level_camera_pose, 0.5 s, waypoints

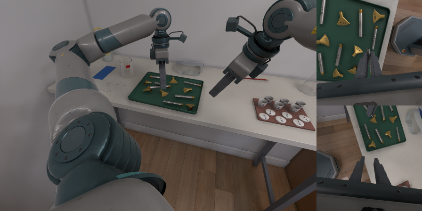R 196 299 429, -21 90 38, 68 -15 72, 30. L 21 386 585, 6 99 -12, 2 -12 -99, 10. Camera 470, 0 65 76, 100 0 0
R549575357479590538568485572030 L505596396506599488502488401010

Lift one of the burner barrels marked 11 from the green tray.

R547575361473582550590503543030 L531583393515595473534469411000
